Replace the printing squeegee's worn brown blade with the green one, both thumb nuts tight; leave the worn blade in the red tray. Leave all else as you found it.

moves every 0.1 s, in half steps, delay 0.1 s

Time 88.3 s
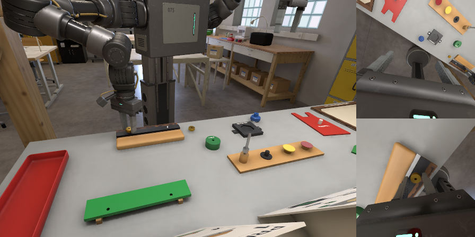C529 R454597402500600500420500560034e401499393 L601511445500600500418500443110e607441507

R500500500498624501500e503498497 Le499500498
R500500500498624501500
R502500499500622500500
R500500500500622500500
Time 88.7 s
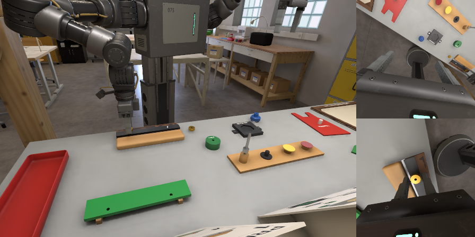C529 R454597402500600500492500600034e401500393 L600511445500600500418500443110e607441507

R498500501500624500500e497500500
R500500500500622500500
R500500500499624498500
R501500502500624500500e502498499
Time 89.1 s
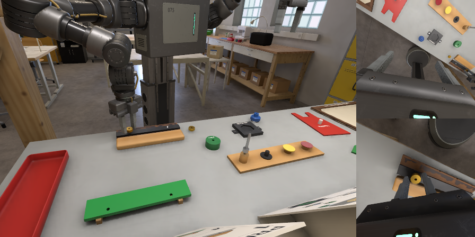C529 R454597402500600500568500573034e401500393 L601511445500600500418500443110e607441507

R501500502500622500500
R500500500500624500500
R500500500500624500500
R500500500500622500500e502498499
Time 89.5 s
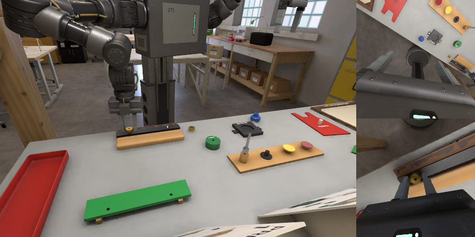C529 R454597402500600500600500498034e401501393 L601511445500600500418500443110e607441507

R500500500500622500500
R500500500500622500500
R500500500500622500500
R500500500500622500500e502498499
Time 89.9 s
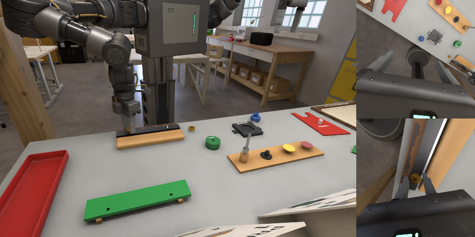C529 R454597402500600500566500424034e400501393 L601511445500600500418500443110e607441507

R498500501501624502500
R501500502501624502500
R501500502500624500500
R500500500500622500500e503498500
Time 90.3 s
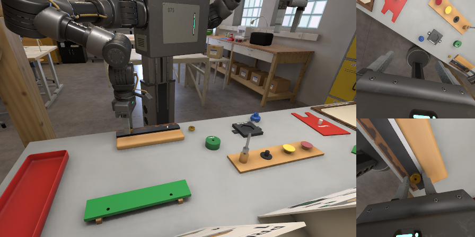C529 R454597402500600500488500401034e401501393 L601511445500600500418500443110e607441507

R498500501500624500500
R500500500500600500500
R500500500500554500500
hold
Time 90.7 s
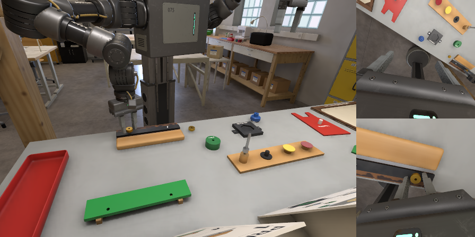C529 R454597402500600500421500439034e401501393 L601511445500600500418500443110e607441507

hold
R500500500500500500466
hold
hold
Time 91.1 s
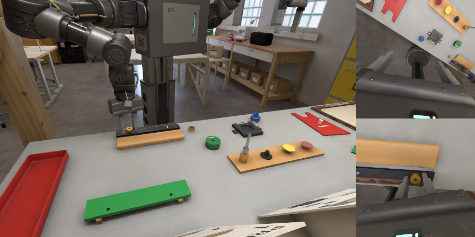C529 R454597402500600500416500445034e401501393 L601511445500600500418500443110e607441507

hold
hold
hold
R500498500500474500500
R500498500500430500500
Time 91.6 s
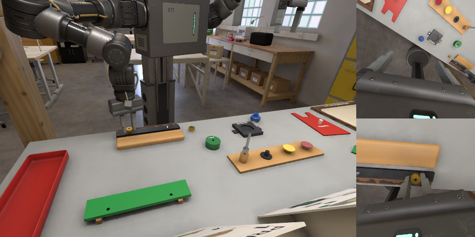C529 R454597402500600500417500444026e401501393 L601511445500600500418500443110e607441507

R500498500500394500500e503498500
R500498500500380500500
R500498500500376500500
R500498503500376500500e499496498
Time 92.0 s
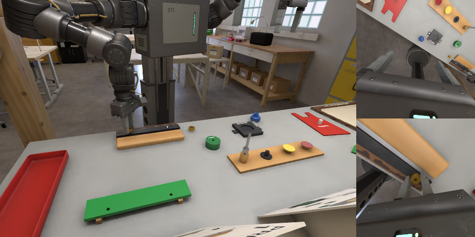C529 R454597402500600500472500404026e401501393 L601511445500600500418500443110e607441507

R500498503500376500500
R500498500500376500500
R500498500500376500500e499494498
R500498500500376500500
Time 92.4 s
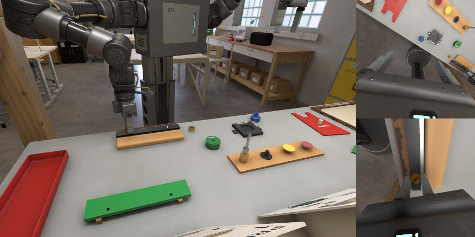C529 R454597402500600500553500415026e401501393 L601511445500600500418500443110e607441507

R501498502500378500500
R501498502500378500500
R501498502500376500500e502496499
R500498500500376500500
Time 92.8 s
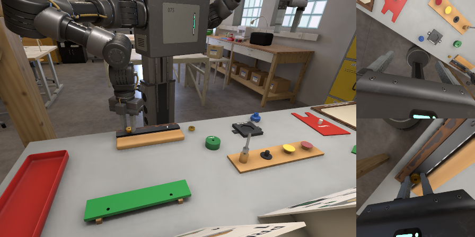C529 R454597402500600500598500482026e401501393 L600511445500600500418500443110e607441507

R500498500500378500500
R500498500500376500500
R501498502500376500500e500498500
R501498502500376500500
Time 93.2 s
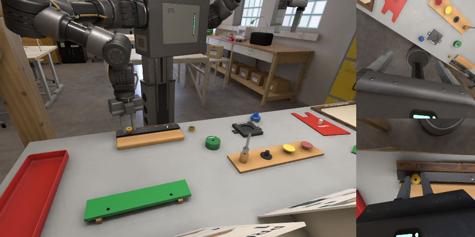C529 R454597402500600500579500561026e401501393 L601511445500600500418500443110e607441507

R501498502500378500500e506492500
R500498500500376500500
R500498500500376500500
R500498500500376500500
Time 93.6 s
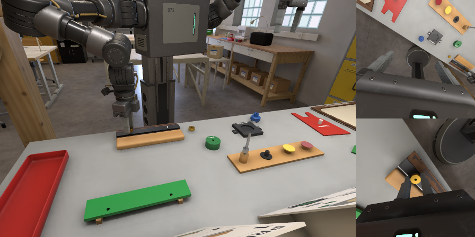C529 R454597402500600500508500600026e401500393 L601511445500600500418500443110e607441507

R500498500500378500500e502494499
R500498500500376500500
R500498500500376500500
R501498502500378500500
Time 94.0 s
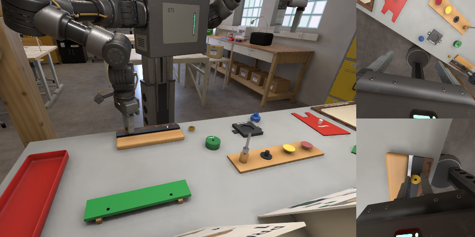C529 R454597402500600500431500573026e401499393 L601511445500600500418500443110e607441507

R501498502500402500500
R501498502500446500500
R500498500500482500500
hold
